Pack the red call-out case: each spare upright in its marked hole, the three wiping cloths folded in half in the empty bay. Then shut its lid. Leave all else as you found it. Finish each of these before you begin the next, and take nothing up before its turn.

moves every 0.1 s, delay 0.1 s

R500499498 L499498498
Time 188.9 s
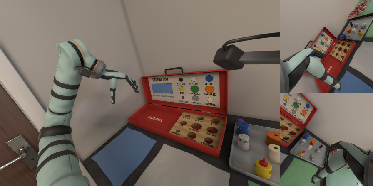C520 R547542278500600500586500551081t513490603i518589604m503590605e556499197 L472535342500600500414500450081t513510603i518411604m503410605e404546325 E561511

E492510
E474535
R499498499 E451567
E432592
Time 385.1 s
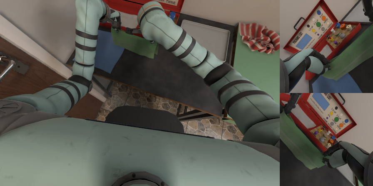C572 R510603339500600499535501594001t511539601i519548606m504555605e564588288 L469603358500600499465499406000t511461602i518454606m503446604e432606288 E508566

B548540502
B547540502
B544537502
B540533502
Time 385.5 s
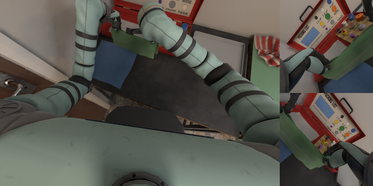C573 R510603339500600499535501594001t511539601i519548606m504555605e564588287 L468603358500600499465499406000t511461602i518454606m503446604e432606288 E508566

Lt506472483i497524487m501507497 B534528502
Lt506473484i497524488m501507497 B526522502
B518515501
B509508500
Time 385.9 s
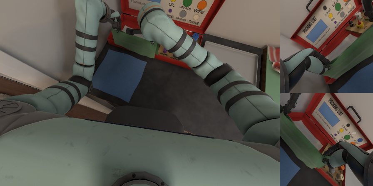C573 R511604338500600498535502594001t511539601i519548606m504555605e565588286 L469603357500600499465499406000t510461603i519456606m503447604e433606286 E508566

Lt507472484
Lm500508497
hold
Li496524487
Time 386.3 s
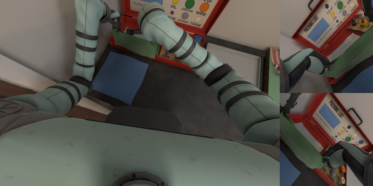C572 R510603339500600499535501594001t511539601i519548606m504555605e564588287 L469603357500600499465499406000t510462603i519456606m503447604e433606288 E508566

hold
hold
Lm501509496
hold
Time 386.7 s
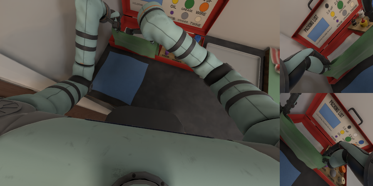C573 R510603339500600499535501594001t511539601i519548606m504555605e564588287 L469603358500600499465499406000t510462603i519457606m503447604e432606288 E508566

hold
hold
hold
hold
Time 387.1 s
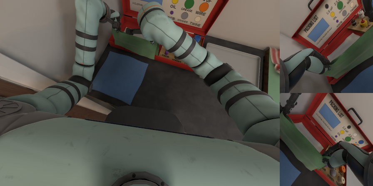C572 R510603339500600499535501594001t511539601i519548606m504555605e564588287 L468603358500600499465499406000t510462603i519457606m504447604e432606288 E508566

hold
hold
hold
B498498500
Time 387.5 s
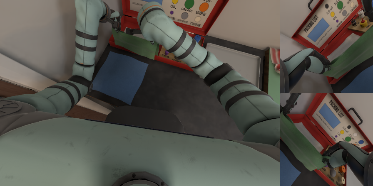C572 R510603339500600499535501594001t511539601i519548606m504555605e564588287 L469603358500600499465499406000t510462603i519457606m504447604e432606288 E508566

B491493500
B482486500
B474479500
B467473500
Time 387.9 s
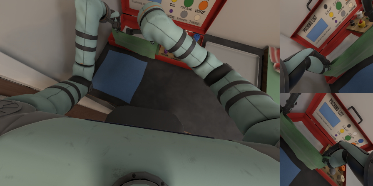C573 R511604338500600498535502594001t511539601i519548606m504555605e565588285 L469604357500600499465499406000t510462603i519457606m504447604e434606286 E508566

B460468500
B455465500
B452462500
B451460500
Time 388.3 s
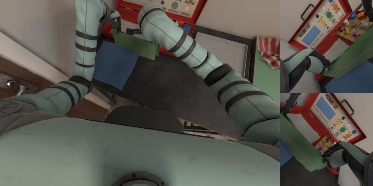C573 R510603339500600499535501594001t511539601i519548606m504555605e564588287 L469603357500600499465499406000t510462603i519457606m504447604e432606287 E508566

B450460500
B451461500
B454463500
B458466500
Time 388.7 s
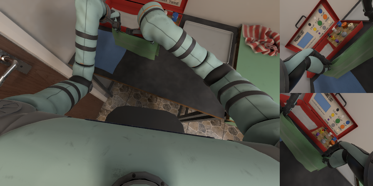C572 R510603339500600499535501594001t511539601i519548606m504555605e564588288 L468603358500600499465499406000t510462603i519457606m504447604e432606288 E508566

B464471500
B471477500
B479484500
B488490500
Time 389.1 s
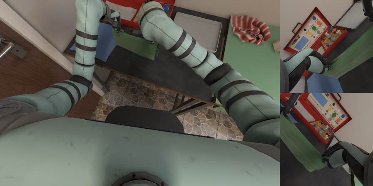C572 R510603340499600499535501594001t511539601i519548606m504555605e563588289 L468603359499600499465499406000t510462603i519457606m504447604e431606290 E508566

hold
hold
hold
hold
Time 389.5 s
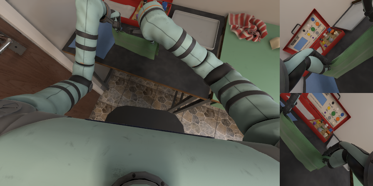C572 R510603340499600499535501594001t511539601i519548606m504555605e564588288 L468603358500600499465499406000t510462603i519457606m504447604e432606289 E508566

hold
hold
hold
hold
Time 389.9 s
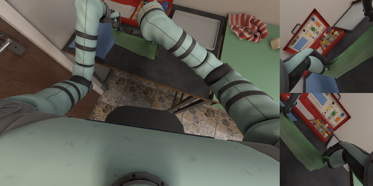C572 R510603339500600499535501594001t511539601i519548606m504555605e564588287 L468603358500600499465499406000t510462603i519457606m504447604e432606288 E508566

hold
hold
hold
R501500499 L501500499
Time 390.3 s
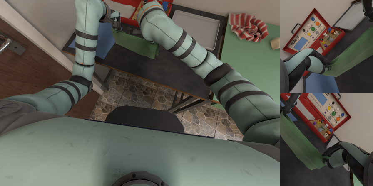C573 R510603339500600499535501594001t511539601i519548606m504555605e564588287 L469603358500600499465499406000t510462603i519457606m504447604e432606288 E508566

R502502501 L502502500
R504504503 L503504502
R505506504 L504507504
R505508506 L504510506
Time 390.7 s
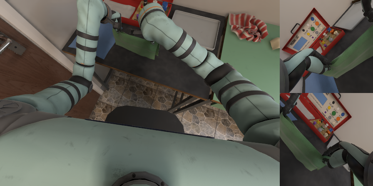C572 R511605340500600499535501594001t511539601i518548606m504555605e565588287 L469605359500600499465499406000t510462603i519457606m504447604e432606288 E508566

R505510508501501500500 L505511507501501500500
R506512509 L505512508
R507512510 L505513509
R507512511501500500500 L506513510
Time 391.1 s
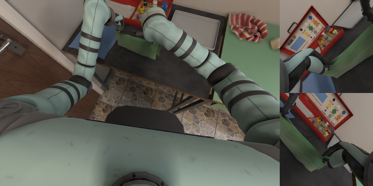C572 R513610344500600499536501593001t511539601i518548606m504555605e567588287 L471610362500600500464499407000t510462603i519457606m504447604e432606288 E508566

R506513512 L506512511501501500500
R506513512 L505512512
R506513512 L505512512
R506512512 L505512512
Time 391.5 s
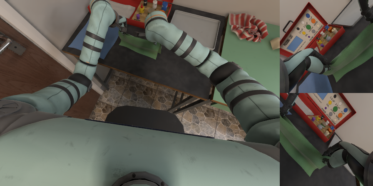C572 R516617350500600500536500593000t511539601i519548606m504555605e569587287 L474617368499600500463500407000t510462603i519457606m504447604e432605289 E508566

R506512512 L505512512
R506513512 L505513512
R506513512 L505513512
R505512512 L506512512
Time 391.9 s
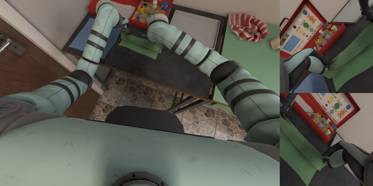C572 R518623356500600500536500593000t511539601i519548606m504555605e569586288 L476623374499600500463500407000t510462603i519457606m504447604e433603291 E508566

R505512511 L505512511
R505512510 L505511510
R505510509 L504509510
R504508508 L504508508
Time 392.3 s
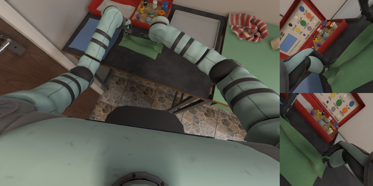C573 R520629361500600500536500593000t511539601i519548606m504555605e568585289 L478629379499600500463500407000t510462603i519457606m504447604e435600294 E508566

R503506506 L503506506
R503504504 L502504504
R502502502 L501502502
R501500501 L500500501
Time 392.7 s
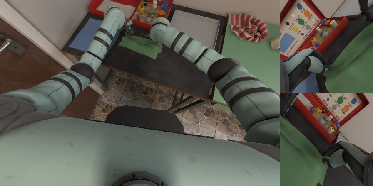C572 R522633365500600500536500593001t511539601i519548606m504555605e566584289 L480633382500600500463500407000t510462603i519457606m504447604e437599296 E508566

hold
hold
hold
R501500499t504513493i498485493m500493497
R502499500t502494501i499501498m500500499
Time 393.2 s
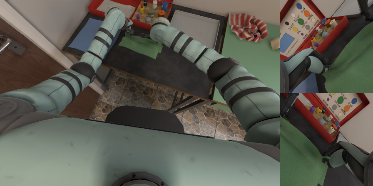C572 R522633366500600500536500593001t511539601i518548606m504555605e566584290 L480634383500600500463500407000t510462603i519457606m504447604e437598297 E508566

R502499501t502480503i500512500m500506500
R502499501t502478503i500514500m500507500
R501498501t501483502e498495503
R501498501t500493501i500504500e498495504
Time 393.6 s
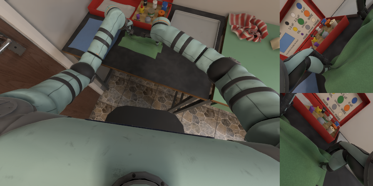C573 R523634366500600500536500593027t513520604i518560605m504561605e566584290 L480634383500600500463500407000t510462603i519457606m504447604e437598297 E508566

R501498501 Lt507472483
R501498501
Rt500501500
hold
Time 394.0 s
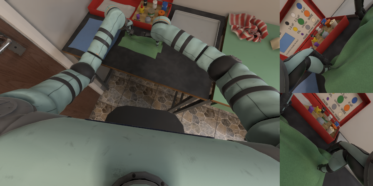C573 R523634367500600500536500593033t513516605i518562605m504562605e566583290 L480634383500600500463500407000t510462603i519457606m504447604e437598297 E508566

R500498499
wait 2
R500496499t500502500
R500494499t501509498i500495499m500498499
R500492500t500503500i500498500m500498500
R500490500t500505499i500497500
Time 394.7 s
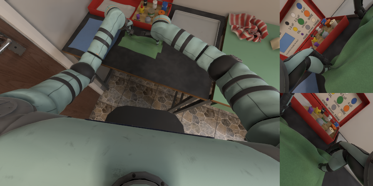C572 R523632368500600500536500593026t513522604i518559605m504561605e566582291 L480634383500600500463500407000t510462603i519457606m504447604e437598297 E508566

R500489498t501513496i500492498m500496499
R500489497t499500500i500499500m499500500
R500491497t499494502i500502501m500499501
R499494497t499491502m500500501
